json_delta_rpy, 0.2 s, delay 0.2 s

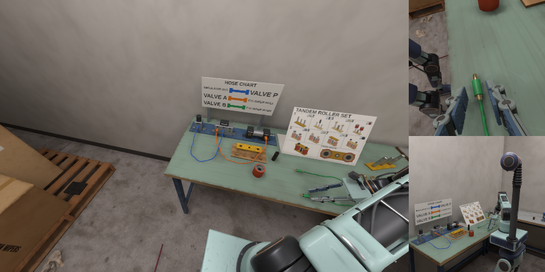R 398 -307 40, -1 69 -73, 100 1 0, 33. Base. Head 14 45. Camera -1 155 717, 69 17 -70, 25 -97 0

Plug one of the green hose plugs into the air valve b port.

{"arm": {"position": {"x": 0.7, "y": 1.3, "z": -4.1}}}
